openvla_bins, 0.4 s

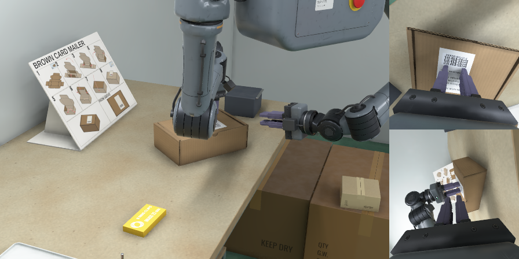R 205 -32 1530, -80 -9 59, 8 96 26, 13. L 40 -31 1624, -1 92 40, -85 20 -48, 30. Base. Camera 1517, 1 -92 -40

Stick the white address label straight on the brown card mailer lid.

128 128 128 128 128 128 36 144 134 103 128 128 128 81 128 128 128
